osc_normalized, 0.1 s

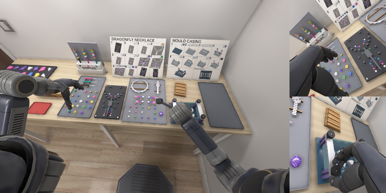R 433 -147 83, 0 0 -100, 87 -49 0, 27, tips 15 26 124, 25 68 126, 6 69 125, -10 42 57, -22 42 51. L 404 370 229, 0 0 -100, -100 0 0, 96, tips 15 12 123, 21 -106 124, 4 -106 125, -13 -107 122, -28 -104 102. Base. Camera 108 9 664, 60 5 -80, 9 -100 0

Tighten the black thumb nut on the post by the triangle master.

[-0.002, -0.002, 0.003, -0.002, -0.003, 0.292, 0.40, 0.001, -0.008, 0.000, 0.000, 0.000, 0.000, 0.000, 0.000, 0.000, 0.000, -0.003, 0.014, 0.003, -0.008, 0.013, -0.003, -0.001, 0.001, 0.000, 0.000, 0.000, -1.00, 0.000, 0.000, 0.000, 0.000, 0.000, 0.000, 0.000, 0.000, 0.000, 0.000, 0.000, 0.000, 0.000, 0.000, 0.000, 0.000, 0.000, 0.000]
